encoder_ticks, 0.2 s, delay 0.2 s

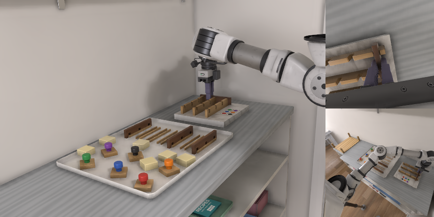R joints 8 104 106 66 70 82 -66, 732 -412 51, -1 0 -100, -9 -100 0, 9. Torso joints 607. Base. Camera 168 886 435, 50 -81 -29, -86 -51 -6
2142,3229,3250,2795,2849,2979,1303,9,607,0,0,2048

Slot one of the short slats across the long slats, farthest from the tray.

2142,3225,3253,2795,2853,2974,1303,27,606,0,0,2048
